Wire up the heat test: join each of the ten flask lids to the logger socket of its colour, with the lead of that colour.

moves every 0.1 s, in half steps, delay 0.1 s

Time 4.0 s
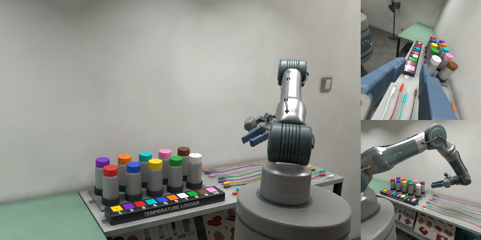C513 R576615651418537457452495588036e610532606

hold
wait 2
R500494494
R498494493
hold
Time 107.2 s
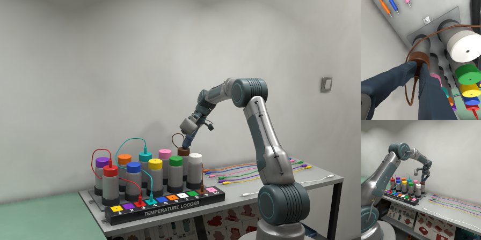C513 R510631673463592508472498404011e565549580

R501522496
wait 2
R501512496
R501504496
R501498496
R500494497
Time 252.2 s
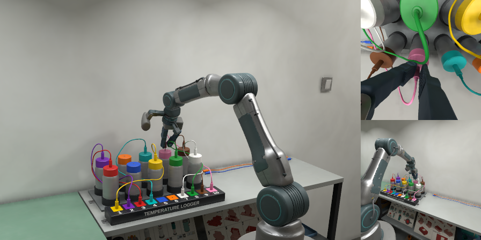C513 R486627661483592535404493474011e552543564

R501508499
R501506499
hold
hold
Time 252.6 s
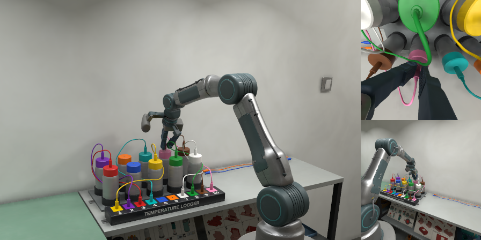C513 R486629661483592536404493474011e552544565

hold
R503502497
R503504494497500500500
R503506494494500500500
R503510497
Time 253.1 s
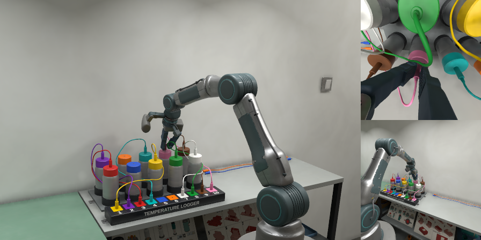C513 R486629661483592535404492474011e552544565

R503516497496500499500
R503520497
R501522496
R501520496
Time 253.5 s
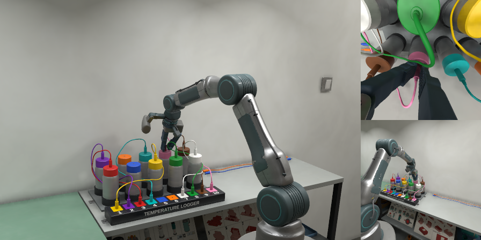C513 R486631661483593534404492474011e551544566

R501522496
hold
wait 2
R503512497
R503502497
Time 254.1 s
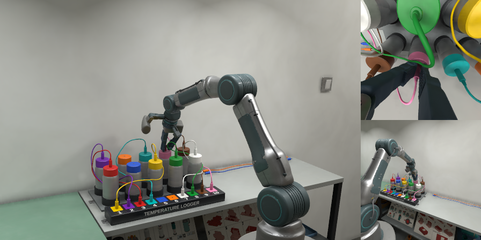C513 R486631661483592535404492474011e551544565

R503498497
R501494499
hold
hold
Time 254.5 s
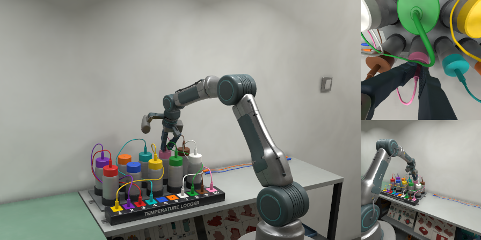C513 R486631661484593533404492474011e551545566

R501494499500500500511
hold
hold
R503496497
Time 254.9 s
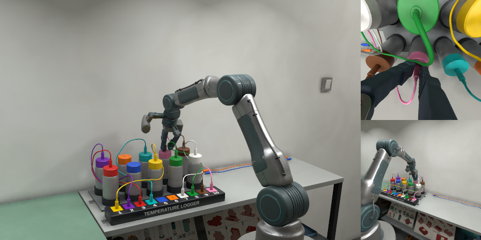C513 R486630661484593532404492474022e551545566

hold
hold
R501494493
R505476483500502500500
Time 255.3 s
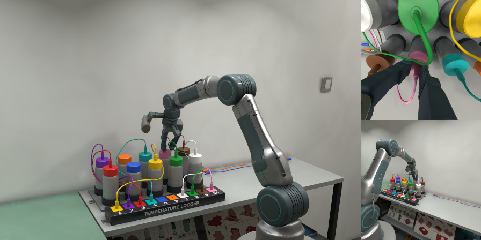C513 R486630661484593533404492474022e551544566

R509452473497506500500
R516422474494514500500
R523402486487524499510
R536392503482536499500
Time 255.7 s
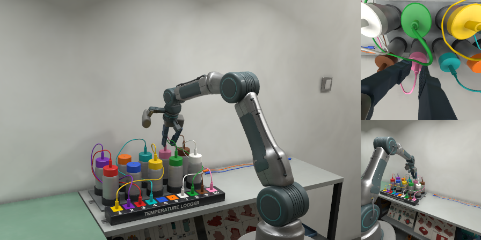C513 R487621657485594532403492479022e553542562

R550398516475544501500
R568416521470548503500
R582436523471550506500
R592462524469550507500
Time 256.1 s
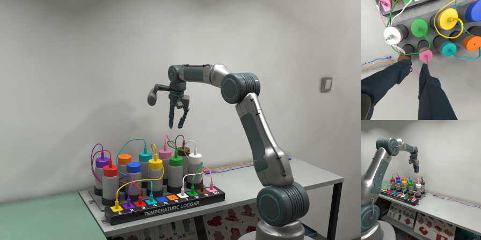C513 R497601659491598519401489509030e555544567

R597480524469548510500
R597498524469546513500
R595510524470546516500
R589522527473546518500
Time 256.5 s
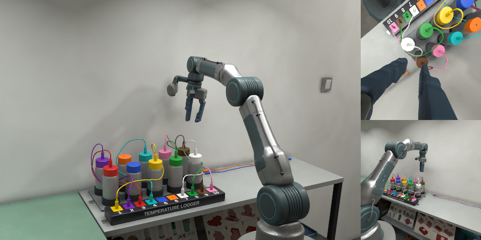C513 R516596664487599501411488545032e561548577

R583532530473544521500
R574540532473542524500
R567548537473542527500
R558556540476542529500
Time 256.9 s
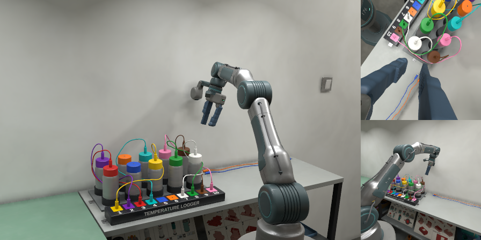C513 R534602670470595488432488573032e572552586

R553560543479542532500
R546564545482542535500
R540568548483540536500
R535574548485540538500
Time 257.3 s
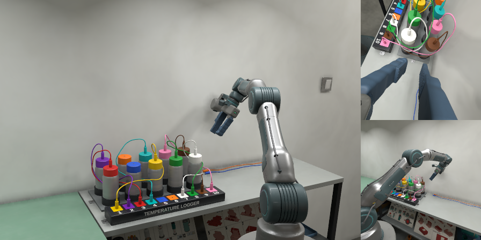C513 R545615680446583486460489591032e583559594

R531580550486540539500
R526588551491540540500
R524596554495540541500
R517604553498538538500
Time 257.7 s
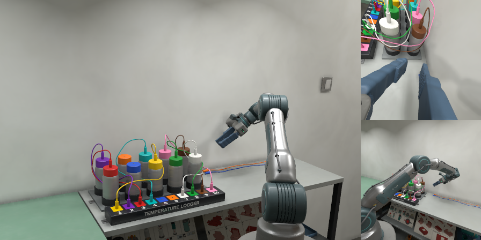C513 R552632691422563497490492599032e594568601

R509606549499534534500
R498600538501526525500
R490588529502518518500
R487566518503510511500
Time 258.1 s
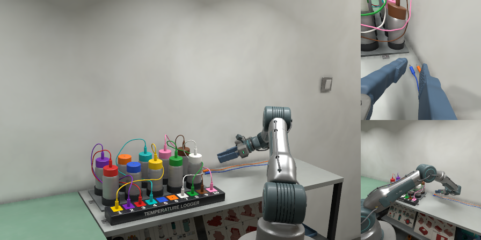C513 R555654702411542516516495599032e599581609

R486548509
R492522503501502501500
R496504499
hold
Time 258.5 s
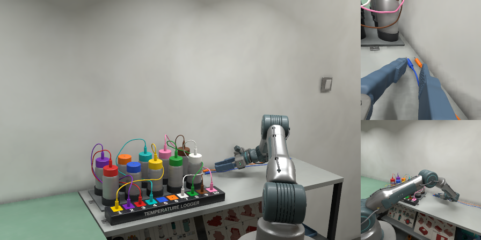C513 R552666705409537521520495598032e599589612

hold
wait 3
R498496496
hold
hold
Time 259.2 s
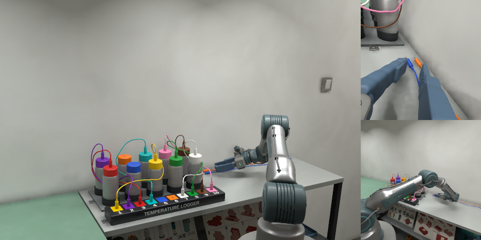C513 R552665705410537521521495598032e599589612

hold
R486508503
R475520510
R478524504
R495518490
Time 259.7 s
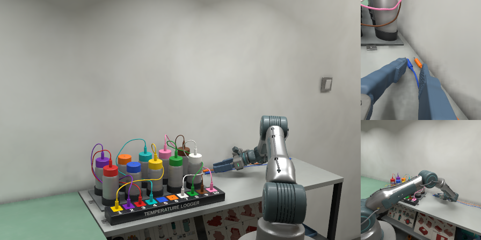C513 R549668706410537521520495598032e598591613

R514508467
R526502448
R533498440
R533494443499498499513
